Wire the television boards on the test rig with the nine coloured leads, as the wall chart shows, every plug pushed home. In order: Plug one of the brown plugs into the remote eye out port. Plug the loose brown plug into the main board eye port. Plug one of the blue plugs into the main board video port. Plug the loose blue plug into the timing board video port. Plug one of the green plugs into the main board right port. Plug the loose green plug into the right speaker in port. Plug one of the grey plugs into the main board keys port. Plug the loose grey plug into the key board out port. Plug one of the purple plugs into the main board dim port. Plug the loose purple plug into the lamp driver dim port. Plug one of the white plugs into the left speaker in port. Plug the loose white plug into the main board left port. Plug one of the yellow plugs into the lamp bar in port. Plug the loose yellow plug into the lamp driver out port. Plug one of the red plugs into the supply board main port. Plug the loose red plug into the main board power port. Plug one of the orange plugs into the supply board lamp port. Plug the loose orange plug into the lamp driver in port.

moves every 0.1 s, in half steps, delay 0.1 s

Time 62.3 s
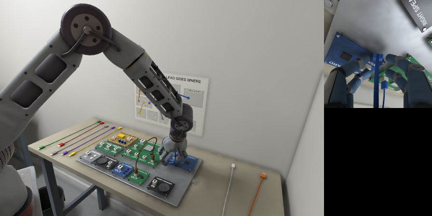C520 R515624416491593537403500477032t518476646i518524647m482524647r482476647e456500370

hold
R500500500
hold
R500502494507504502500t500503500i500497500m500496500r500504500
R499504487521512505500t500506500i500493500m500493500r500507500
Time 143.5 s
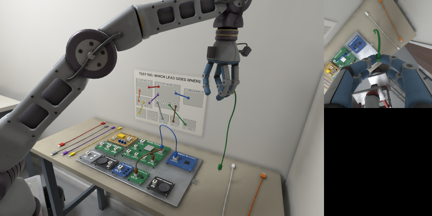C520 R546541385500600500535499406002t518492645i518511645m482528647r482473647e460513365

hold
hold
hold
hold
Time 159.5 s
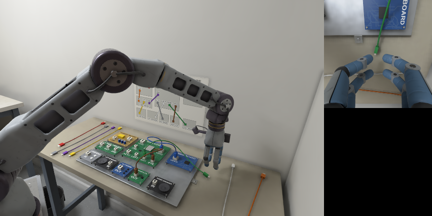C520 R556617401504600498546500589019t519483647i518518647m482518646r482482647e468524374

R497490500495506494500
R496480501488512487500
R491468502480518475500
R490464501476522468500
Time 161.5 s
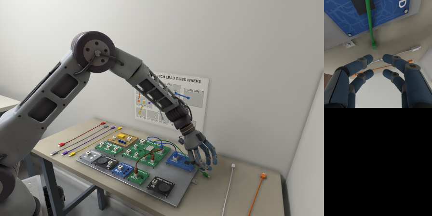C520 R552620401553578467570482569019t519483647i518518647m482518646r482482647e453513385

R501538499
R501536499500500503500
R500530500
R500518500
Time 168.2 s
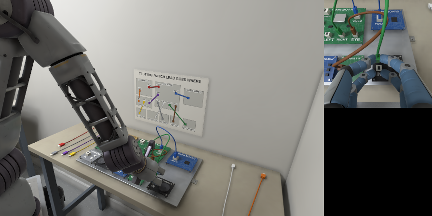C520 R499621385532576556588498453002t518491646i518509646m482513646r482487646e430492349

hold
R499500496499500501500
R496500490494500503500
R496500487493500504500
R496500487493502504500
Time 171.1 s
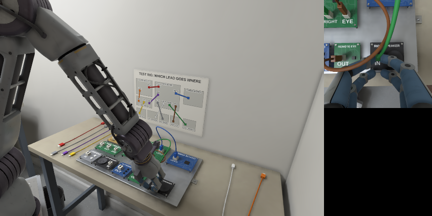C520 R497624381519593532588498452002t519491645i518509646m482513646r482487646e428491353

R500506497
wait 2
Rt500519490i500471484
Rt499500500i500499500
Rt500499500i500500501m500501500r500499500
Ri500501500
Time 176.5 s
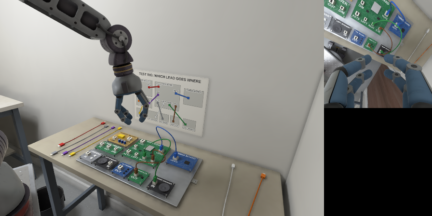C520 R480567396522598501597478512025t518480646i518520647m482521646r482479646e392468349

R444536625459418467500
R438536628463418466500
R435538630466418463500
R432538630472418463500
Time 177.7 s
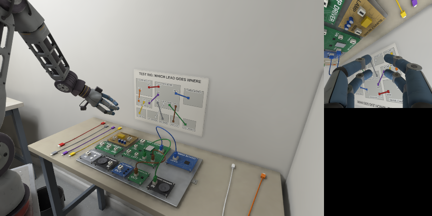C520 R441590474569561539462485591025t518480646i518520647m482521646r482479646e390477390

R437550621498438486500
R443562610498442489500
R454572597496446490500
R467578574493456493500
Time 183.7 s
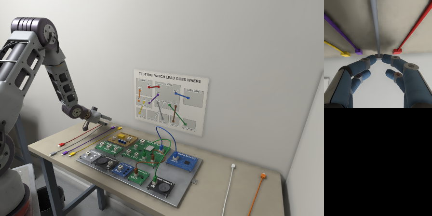C520 R418623509541556572414497551009t518490645i518515646m482524646r482475646e390503424

R501412472506518486500
R506402468505528479500
R506386465502540476500
R506378462499550479500
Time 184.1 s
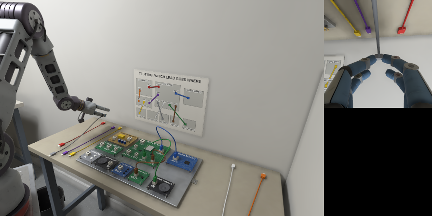C520 R419605503556548567422504562009t518490645i518515646m482524646r482475646e385493415

R513372461498558489500
R523376463496562498500
R524386467495560510500
R515396472494554520500
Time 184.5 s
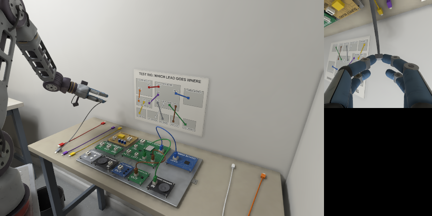C520 R422580494580546539451510587009t518490645i518515646m482524646r482475646e379485403

R501408475495544527500
R488422478495534530500
R481436477495526530500
R481446477494520532500
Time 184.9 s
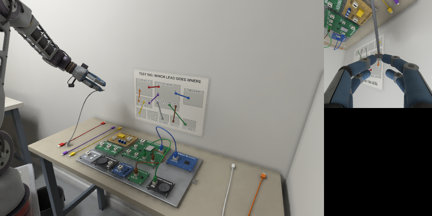C520 R422563488577562515476507597009t518490645i518515646m482524646r482475646e381480396

R488458473491520535500
R497468470491520538500
R508482468493526539500
R516488467497534538500
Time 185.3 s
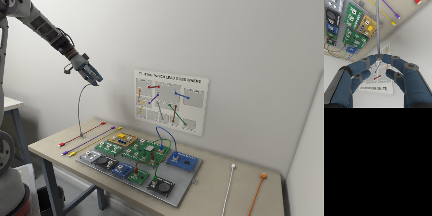C520 R419556482561579502487508599009t518490645i518515646m482524646r482475646e383478391

R518498467503548535500
R516504464507558531500
R511510462510562523500
R504514463511558515500
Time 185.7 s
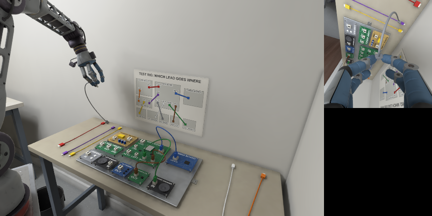C520 R422556475538592487520505598009t518490645i518515646m482524646r482475646e389477390

R500516462510548505500
R500518462507536499500
R502522460505522493500
R506526459500510489500
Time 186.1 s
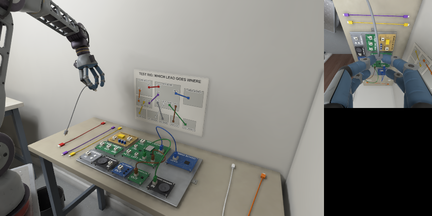C520 R422559467531594483548500588009t518490645i518515646m482524646r482475646e391476387

R513530458496500487500
R523536460492496488500
R536542459492494494500
R548546458491494502500
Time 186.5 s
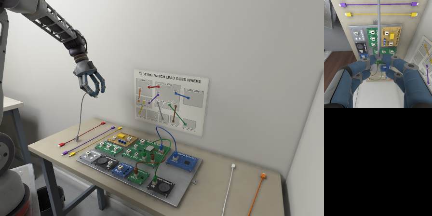C520 R426566459538590480549499587009t518490645i518515646m482524646r482475646e390475383

R563550456497496514500
R574554456503500524500
R583560454510504534500
R585566451517506542500
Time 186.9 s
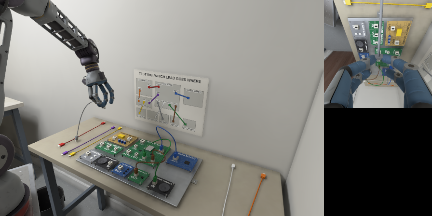C520 R439576450528594480547505588009t518490645i518515646m482524646r482475646e395474382

R581574450524506543500
R576578452529504541500
R565582459534502540500
R559582464534502540500
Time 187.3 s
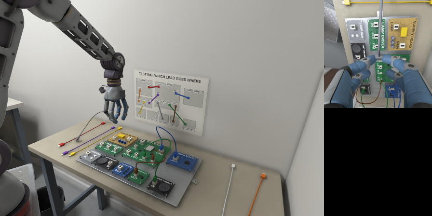C520 R454591441499600495549505587009t518490645i518515646m482524646r482475646e408475379

R552580468532502544500
R545578472531500545500
R539572478531500542500
R530564483531502537500
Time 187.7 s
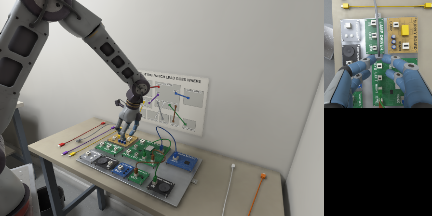C520 R464607435469594517549500587009t518490645i518515646m482524646r482475646e427482381

R523552487527502529500
R515542489522502521500
R510532493511502512500
R509524495503502506500
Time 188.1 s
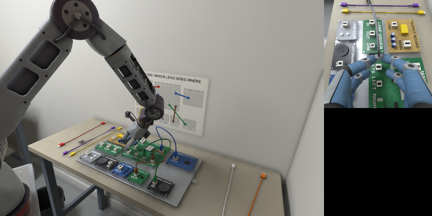C520 R468617433453582532551495586009t518490645i518515646m482524646r482475646e444492381

R506514497500502503500
R503508497
hold
hold
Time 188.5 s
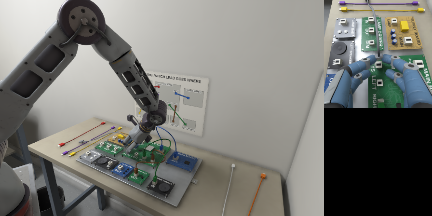C520 R469620432451581533552496586009t518490645i518515646m482524646r482475646e448495382

hold
R504502499496500496500
R510504496493500490500
R512506495492500488500
R507506496495500491500
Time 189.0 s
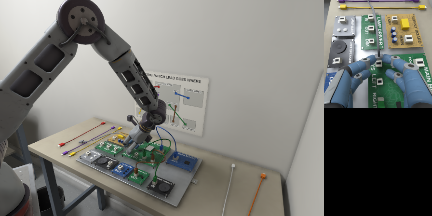C520 R470621432454583531552496586009t518490645i518515646m482524646r482475646e447495382

R504506499496500496500
R501506499
R500508500
R500508500499500499500
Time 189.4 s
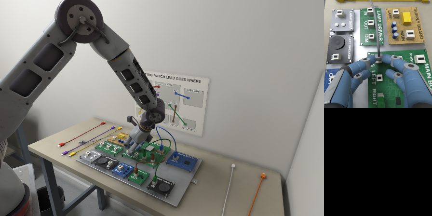C520 R471622431457586529551497586009t518490645i518515646m482524646r482475646e446494382

R500508500497500494500
R500506500495500491500
R501506499493500490500
R501508499492500488500
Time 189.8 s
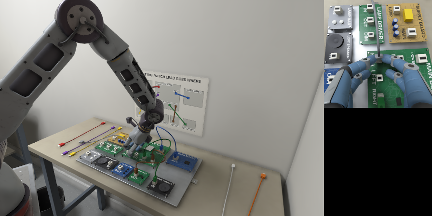C520 R471623431460587528551496586009t518490645i518515646m482524646r482475646e446494383

R501510499493502487500
R501510499493502487500
R501512499492500488500
R500512500492500488500
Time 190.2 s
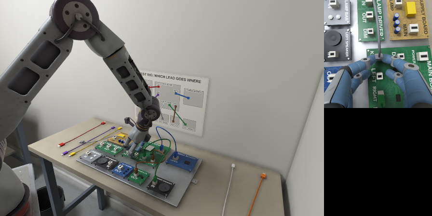C520 R472624431467591524552496586008t518491645i518515646m482524646r482475646e443492383

R500514500493500490500
R501512499
R501516499496500496500
R501518499
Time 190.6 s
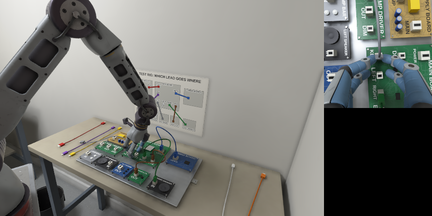C520 R472625431472594521551496586008t519491644i518515646m482524646r482475646e441491384

R500520500
R501522499
R501522499
R501520499
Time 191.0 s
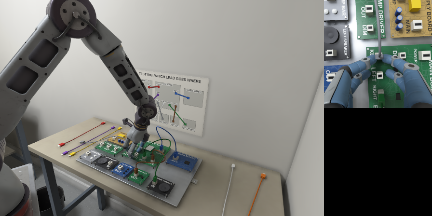C520 R472625431472594521551496586008t519491644i518515646m482524646r482475646e441491384

R500512500r500500501
R500502500r500501502
R500502500
Rr500501500
Rr500500499
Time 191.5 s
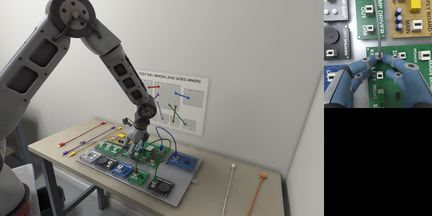C520 R472625431473594520551496586008t518491644i518515646m482524646r482476648e440491384

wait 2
Rt500518490i500470485
Rt501500500i500499500
Rt500499500i500500501m500501500
Rr500499500
Rt499500500i500500499m500502500
Ri500500499m500502500r500498501
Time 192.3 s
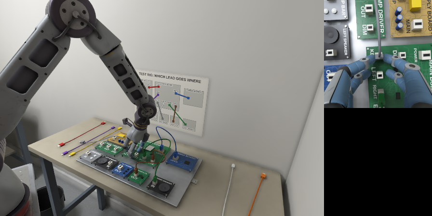C520 R472625431473594520551497586013t519488645i518518647m482525646r482476647e440491384

Rt500499500r500497501
Rt500499499m500500499r500496501
R503492497m500499500
R507474493i500499499m500498500r500495501
R512448492501500499500m500497500r500498500
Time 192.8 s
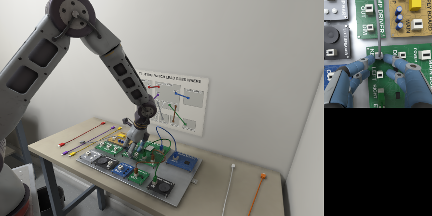C520 R472624431473594520551497586015t518487644i518519647m482526646r482473647e440491384

R513424491503496494500m500497500r500501500
R507396493505490485500t500496501i500503500m500497500r500504499
R496370498507482469500t500494502i500503501m500497501r500505500
R475362512507470455500t500493502r500505499
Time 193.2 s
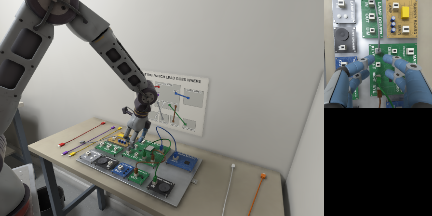C520 R474607429479596521547491588017t518486644i518519646m482523646r482474647e433484378

R457374524504456442500r500504500
R438410536497442438500i500501500m500499500r500503500
R422448545493432436500r500502500
R412488552493424439500
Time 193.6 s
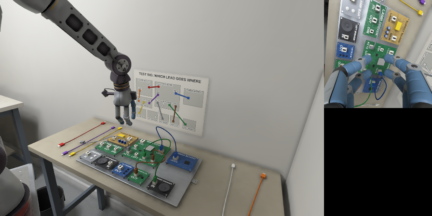C520 R465584434511597521509478597024t518480646i518521647m482521647r482478647e406471365

R402512553495418445500t500499501
R396530552499412455500
R390538555503408465500
R386544556505406473500
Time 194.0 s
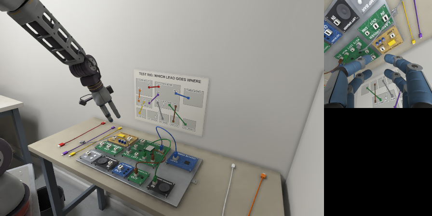C520 R446587445531589532448487585026t518479647i518521647m482521647r482479647e394469361

R382546555507404478500
R386548551508408482500
R395552545509418483500
R406558540509428486500
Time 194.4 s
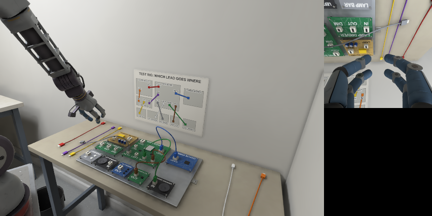C520 R422595456517583553407496536026t518479647i518521647m482521647r482479647e392469365

R418570538506436489500
R429578533503444494500
R447576525499458499500
R467566517497472503500
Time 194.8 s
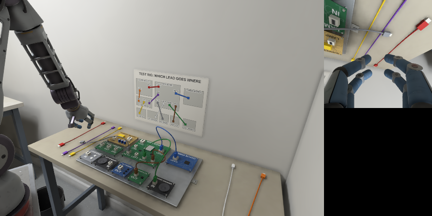C520 R405609463498581559400502494026t518479647i518521647m482521647r482479647e394474380

R481550512496482504500
R490534507497490503500
R496516501499496501500
R500506500
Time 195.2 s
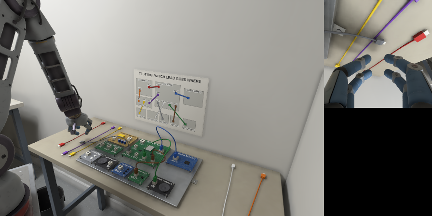C520 R401618465490582556401500483026t518479647i518521647m482521647r482479647e397479393

hold
hold
R500508500t500502500i500499500m500499500r500501500
R499516501t500505500i500496500m500495500r500505500
R497522500t500506500i500495500m500494500
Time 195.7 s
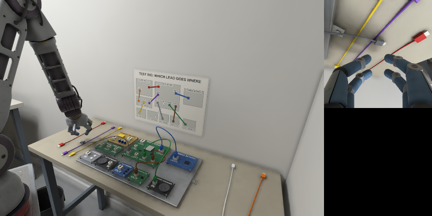C520 R401619465490582556401500483026t518479647i518521647m482521647r482479647e398480394

R497522500t500506500i500495500m500494500r500506500
R497522500501498501500t500506500i500495500m500494500r500506500
R499524501t500506500i500495500m500494500r500506500
R499524501i500495500m500495500r500506500
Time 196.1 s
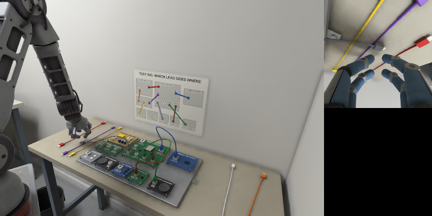C520 R400623465490582556402500483013t518487647i518516647m482515647r482485647e399482398

R499524501t500501500i500498500m500498500r500502500
R500518500t500506498i500493498m500492497r500508497
R500512500t500500499i500498500m500499500r500501500
Ri500498500
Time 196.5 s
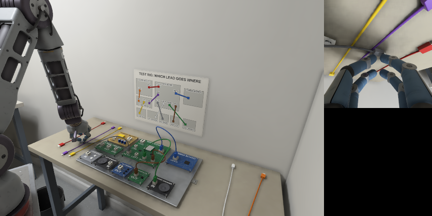C520 R400627466489582557402500482004t518491647i518511646m482510647r482490647e400485403

R500506500t500498500i500500501m500502501
hold
Ri500500502
hold
R504504504
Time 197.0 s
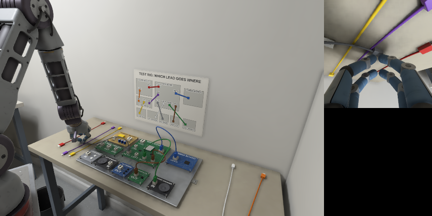C520 R400628466489582557402499482002t518490646i518508645m482509647r482491647e400486403

R505504512i500501502
R510504523i500502502
R513504534
R515502540
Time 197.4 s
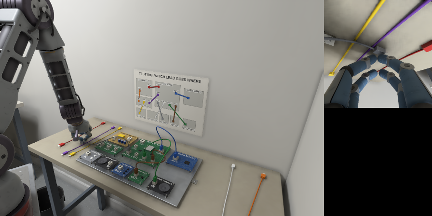C520 R401628468489582556402499482001t518490646i518507646m482509647r482491647e400486404

R514496536
R510482526i500500499
R505468514
R501460504
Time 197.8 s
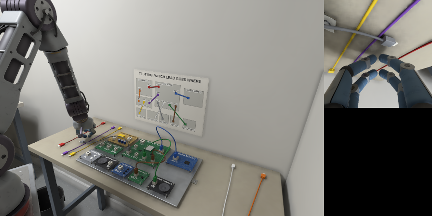C520 R403626475489582556402499482003t518490646i518509647m482509647r482491647e401487405

R501462501
R503472500
hold
R500496500
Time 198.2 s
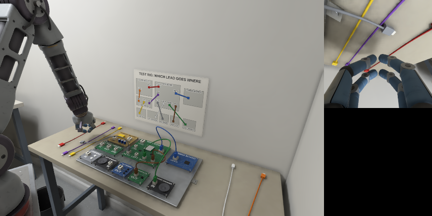C520 R404619475489582557402500482003t518490646i518509647m482509647r482491647e400483399

hold
hold
R500494500503494500500t500498500i500502500m500503500r500498500
R499486499507486499500t500495500i500506500m500506500r500494500
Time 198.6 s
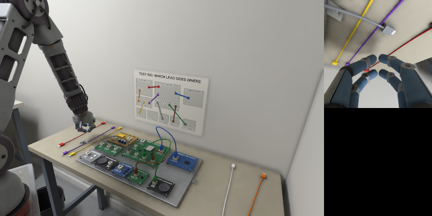C520 R404619475489582557402500482003t518490646i518509647m482509647r482491647e399483399

R500474497510476499500t500492500i500509500m500509500r500491500
R500466497513468499500t500491500i500510500m500510500r500490500
R502460496517458501500
R502462496515448502500
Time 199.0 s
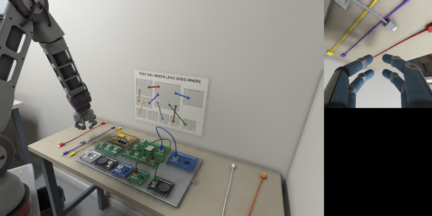C520 R403613475479577560407502465021t518481646i518518647m482518647r482482647e401481395

R502476496511442503500
R503494497506438503500
R501518499500436503500
R503530500494438500500
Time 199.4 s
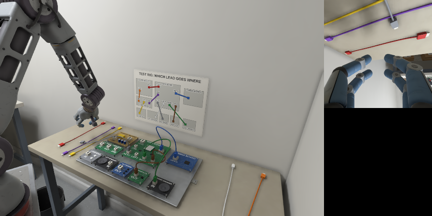C520 R403609474455573552428505431025t518480646i518521647m482521647r482479647e408482395

R503536500492444500500
R501530499493452498500
R501524499493464498500
R500516500494474497500
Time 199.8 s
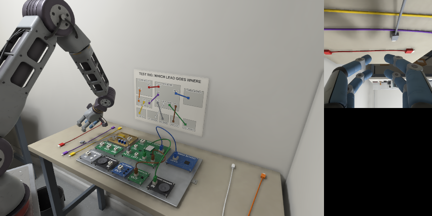C520 R403616473441575529458501409025t518479646i518521647m482521647r482479647e415491405

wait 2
R500500500500500500500
R500500500
hold
R497498494
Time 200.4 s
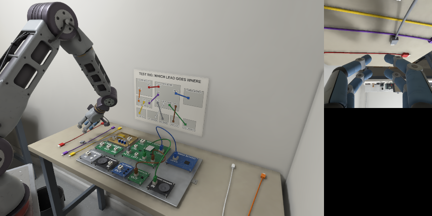C520 R403618473439576522465500406025t518479646i518521647m482521647r482479647e416493408

R494498484501500501500
R491498470504500504500
R487502460504502507500
R487504460
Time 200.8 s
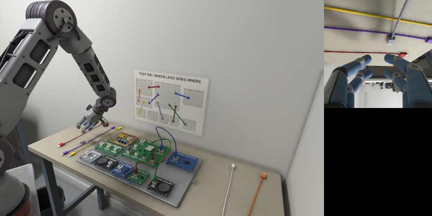C520 R402617470438575523465500406025t518479646i518521647m482521647r482479647e416492407

R490506468501502504500
R495504480
hold
R499500499
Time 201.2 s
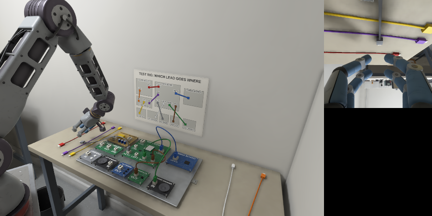C520 R400618463436573525464500407025t518479646i518521647m482521647r482479647e417491404

hold
hold
R500512500499500501500
R499526499
R499536499497502500500
